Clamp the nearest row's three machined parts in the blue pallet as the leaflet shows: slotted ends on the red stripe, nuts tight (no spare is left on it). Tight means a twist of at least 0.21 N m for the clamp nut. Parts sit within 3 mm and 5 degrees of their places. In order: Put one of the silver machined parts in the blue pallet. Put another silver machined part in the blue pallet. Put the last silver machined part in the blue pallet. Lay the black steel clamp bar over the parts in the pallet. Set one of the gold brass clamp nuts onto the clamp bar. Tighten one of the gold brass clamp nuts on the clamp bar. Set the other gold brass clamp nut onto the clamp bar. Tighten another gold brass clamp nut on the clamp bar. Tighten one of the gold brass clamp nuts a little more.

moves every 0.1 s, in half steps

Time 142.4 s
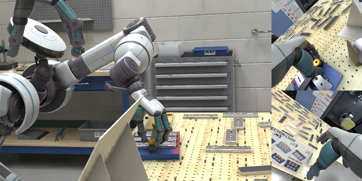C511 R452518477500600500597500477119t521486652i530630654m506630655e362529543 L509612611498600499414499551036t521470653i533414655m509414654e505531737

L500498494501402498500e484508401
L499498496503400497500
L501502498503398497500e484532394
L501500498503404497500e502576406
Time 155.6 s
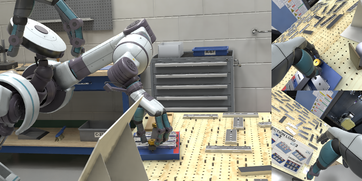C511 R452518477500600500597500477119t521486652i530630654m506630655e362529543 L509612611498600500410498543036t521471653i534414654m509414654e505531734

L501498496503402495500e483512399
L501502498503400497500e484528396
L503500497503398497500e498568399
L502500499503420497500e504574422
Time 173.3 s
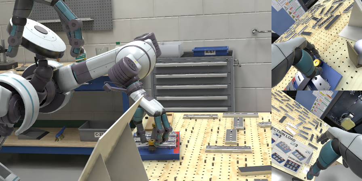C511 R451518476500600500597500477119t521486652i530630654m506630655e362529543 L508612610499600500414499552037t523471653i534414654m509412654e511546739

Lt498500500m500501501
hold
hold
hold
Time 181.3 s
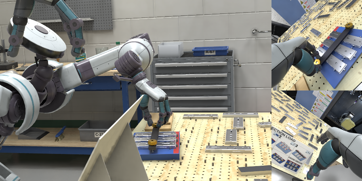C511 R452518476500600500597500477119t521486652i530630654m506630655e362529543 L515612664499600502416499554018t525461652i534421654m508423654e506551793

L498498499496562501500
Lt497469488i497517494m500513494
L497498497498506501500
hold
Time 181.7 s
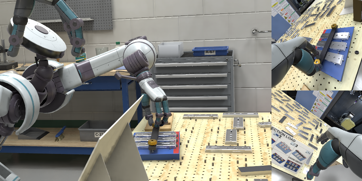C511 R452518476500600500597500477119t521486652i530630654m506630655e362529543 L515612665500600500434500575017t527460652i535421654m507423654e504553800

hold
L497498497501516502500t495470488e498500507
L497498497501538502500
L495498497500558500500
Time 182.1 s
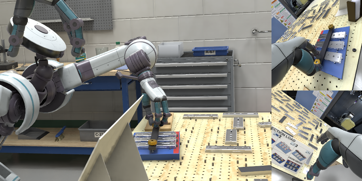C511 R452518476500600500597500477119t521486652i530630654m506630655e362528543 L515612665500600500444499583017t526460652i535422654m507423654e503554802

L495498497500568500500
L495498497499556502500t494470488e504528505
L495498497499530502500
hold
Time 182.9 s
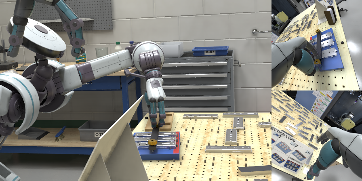C511 R452518476500600500597500477119t521486652i530630654m506630655e362528543 L515612665499600499480500598017t526460652i535422654m507423654e504561804

L495498497502556499500
L495498497501570502500t491470487
L493498498501562502500e520538469
L493498498501536502500
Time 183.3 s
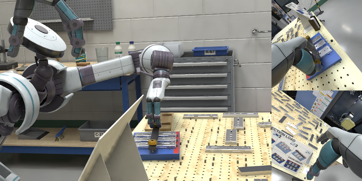C511 R452518476500600500597500477119t521486652i530630654m506630655e362529543 L516612665500600499522501598017t526460652i535422654m507424654e507569800

hold
Lt489470487
hold
L491498498502514501500
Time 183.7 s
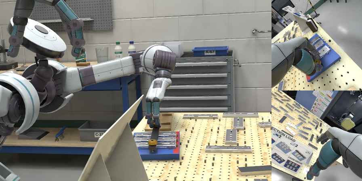C511 R452518476500600500597500477119t521486652i530630654m506630655e362529543 L516612665500600499526501597017t526460652i535422654m507424654e508570800

L491498498502536501500t488470487m502512495
L492498500502556501500e519524459
L490498501502572501500e524522441
L488496503502566501500t508478492i496520493m501508496e521518444
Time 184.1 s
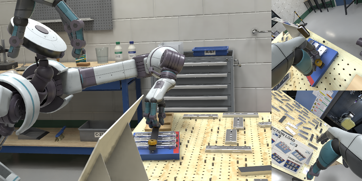C511 R452518476500600500597500477119t521486652i530630654m506630655e362529543 L516612663500600499558501582000t507444645i535422654m509429652e511574791

L490498509502538501500t517486496i496518494m499510495
Lt514495501i497514496m499508497
Lt514496501i498513496
Lt514499502i499513496m499509496
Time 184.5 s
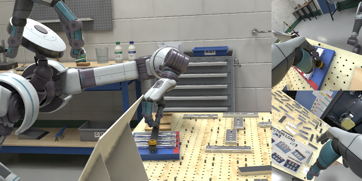C511 R451518476500600500597500477119t521486652i530630654m506630655e362528543 L515611663499600498570502571000t509437643i533425654m509428654e513576787

L497496511t509501502i499511496m499508496
L495486512t507512506i499502499m500498499
L495478512502488499500t504527507i500490500m501487500
L495474512502464499500t509533509i501485501m501485501e487472533
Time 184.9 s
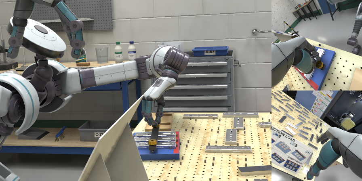C511 R452518476500600500597500477119t521486652i530630654m506630655e362529543 L515609663499600499568501574002t511447648i533425653m509425653e512574788

L496482509502444501500t510528505i501485501m500486501e479464550
L497490503502436501500t508514502i500493500
L498496499500436500500m500497500
L498500499500436500500t501501500e477464542
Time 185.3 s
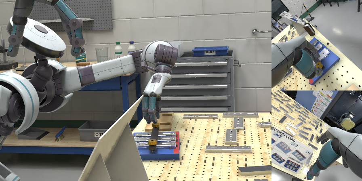C511 R452518476500600500597500477119t521486652i530630654m506630655e362528543 L514606664499600500530500595042t521473653i534411654m509411654e508567798

L500502500500436500500
L498502501499436498500e479456527
L498508501498448499500
L498514501498472501500e490480509
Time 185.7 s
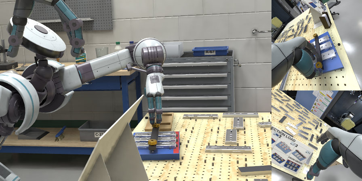C511 R451518476500600500597500477119t521486652i530630654m506630655e362529543 L514607664499600500487500599043t521474653i534411654m509411654e504559803

L500520500500492500500e497496505
L502522499
L502518501
hold
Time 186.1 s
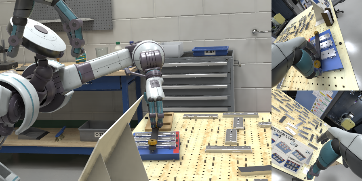C511 R452518476500600500597500477119t521486652i530630654m506630655e362529543 L514611664499600500483500599043t521474653i534411654m509411654e504559804

L498502501
hold
hold
Lt500497500i500502500m500503500
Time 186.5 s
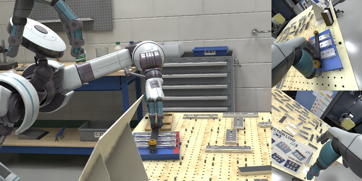C511 R451518476500600500597500477119t521486652i530630654m506630655e362529543 L514611664499600500483500599043t521474653i534411654m509411654e504560804

L501500502t500494500i500505500m500506500
Lt500491500i500509500m500509500
L501498502500502500500t500489500i500510500m500511500
Lt500490500i500510500m500506500
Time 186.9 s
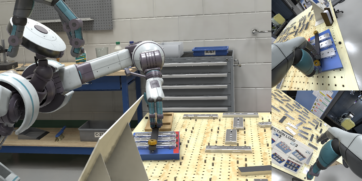C511 R451518476500600500597500477119t521486652i530630654m506630655e362529543 L514611664499600500484500599024t522464653i534421654m509419655e504560804

L500500500t500500499i500499500m500501499
L500502500500502500500t501490496i499502498m499506496
L500502500500506500500t502480493i498505497m499511495
L500500500500522500500t501486496i499504499m499508497
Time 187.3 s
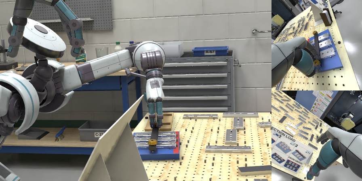C511 R452518476500600500597500477119t521486652i530630654m506630655e362529543 L514612665499600500488500599020t522462652i533423653m509419654e504560804

L500498500500540500500i500504499m500509497
L500498500500558500500t500484495i500506498m500511496
L502500499500572500500t500481494i499508498m500513496e523540464
L502500499501580502500t498477493i499508498m500514495
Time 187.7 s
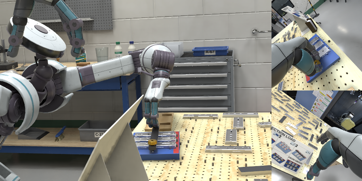C511 R452518476500600500597500477119t521486652i530630654m506630655e362528543 L514611665500600499533500594017t528460652i533424653m508421654e507568800

L500498500501576502500t496475491i498510497m500514494
L500500500501548502500t493472489i498512496m500515493
L499500498502518501500i498510496
Lt490474489
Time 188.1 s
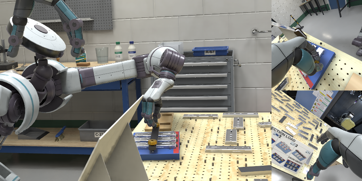C511 R451518476500600500597500477119t521486652i530630654m506630655e362528543 L514611665499600499558501581013t531458652i532427652m509422654e511574792

Lt489474489i499508497
Lt493481493i499506498m499512495
L503498497t497493498i500502499m500504498
Lt500501500i500499500m501500500
Lm501499500
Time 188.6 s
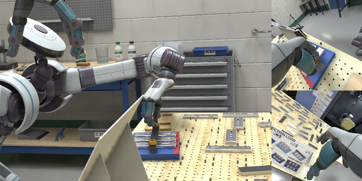C511 R451518476500600500597500477119t521486652i530630654m506630655e362528543 L514611665499600500559501581017t532460652i533426652m509421654e511574792

Lt499500500i500499500
L502498499t499500500m500499500
Lt498502500i500497500m499497500
Lt495508500i500491501m499493500
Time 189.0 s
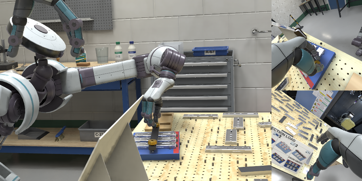C511 R451518476500600500597500477119t521486652i530630654m506630655e362528543 L514611665499600500559501581021t532462652i533423653m509418654e511574791

Lt491515500i500484501m500490500
Lt490518500i500483501m500488500
Lt494515501i501486501m501488500
Lt498512501i501488501m500489500
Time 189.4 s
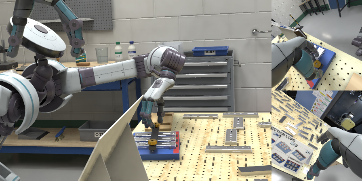C511 R452518476500600500597500477119t521486652i530630654m506630655e362528543 L514611665499600500559501581057t522481653i533404654m509404654e511574791

Lt500510501i501489501m500489501
Lt500510500i500489500m500490500
Li500493500m500493500
hold
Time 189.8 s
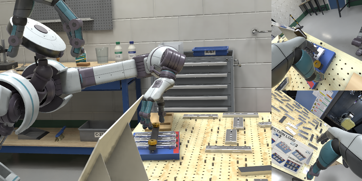C511 R452518476500600500597500477119t521486652i530630654m506630655e362528543 L514611665499600500559501581079t522491653i534392655m509393654e511574791

hold
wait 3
L500498500
hold
L500494500e499486498
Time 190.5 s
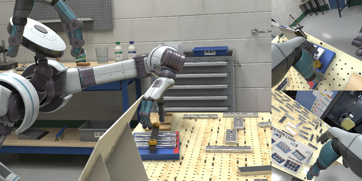C511 R452518476500600500597500477119t521486652i530630654m506630655e362528543 L514611665499600500559501581080t522492653i534392655m509392654e511573791

L500470500
L500444500500496500500
L493424506500472500500
L490420515500446500500e469436551
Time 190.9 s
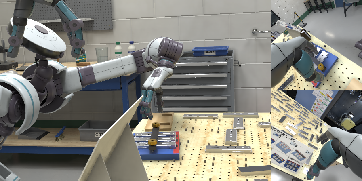C511 R452518476500600500597500477119t521486652i530630654m506630655e362529543 L514598665499600501546500589080t522492653i534392655m509392654e510567793

L486426523499426498500e456422569
L484440525499416498500e448420571
L484448523498414499500e446422564
L484452523498414499500e447422547
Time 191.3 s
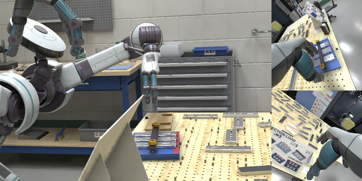C511 R451518476500600500597500477119t521486652i530630654m506630655e362528543 L511585671499600500487499599080t522492653i534392655m509392654e500550807

L485452521500416500500e449416532
L485450521499416498500e458426514
L485454521499422498500e483462499
L489460520499430498500e506492484
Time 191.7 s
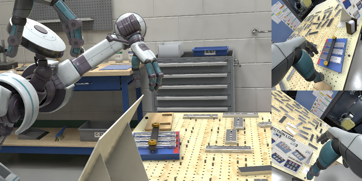C511 R451518476500600500597500477119t521486652i530630654m506630655e362529543 L508575675498600499433499575080t522492653i534392655m509392654e492537810

L495474512499454498500e511502482
Le507502490
L500500500
L500500500502500499500
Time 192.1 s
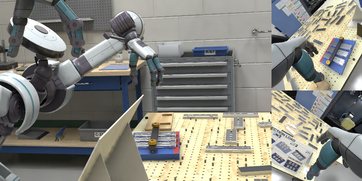C511 R452518476500600500597500477119t521486652i530630654m506630655e362528543 L507573676499600499424500565080t522492653i534392655m509392654e493537808

hold
L500500500
hold
hold
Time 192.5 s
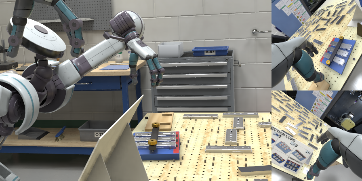C511 R452518476500600500597500477119t521486652i530630654m506630655e362529543 L507573676499600500424500564080t522492653i534392655m509392654e493537808

hold
hold
hold
hold
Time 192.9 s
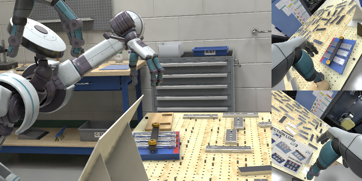C511 R451518476500600500597500477119t521486652i530630654m506630655e362529543 L507573676499600500424500564080t522492653i534392655m509392654e493537808

done
